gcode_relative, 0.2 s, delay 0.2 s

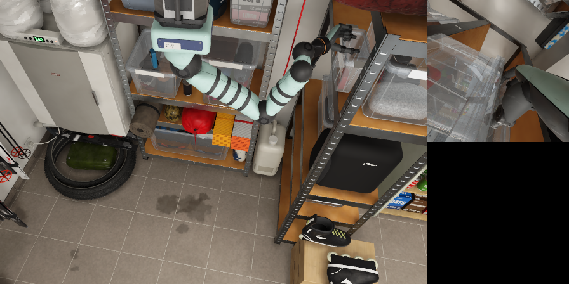R 155 -621 1573, -4 -100 -9, 99 -5 10, 45, tips 17 6 124, 24 89 126, 5 44 74, -11 40 66, -27 38 60. Base. Camera -903 -138 2341, 58 2 -81, 7 -100 3

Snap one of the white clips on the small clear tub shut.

G91 G1 X-21.5 Y25.9 Z8.1 A-3.4 B-11.2 C2.8 S38.4
M100 (thumb) -4.2 7.3 0.2
M100 (index) -1.1 -7.9 0.5
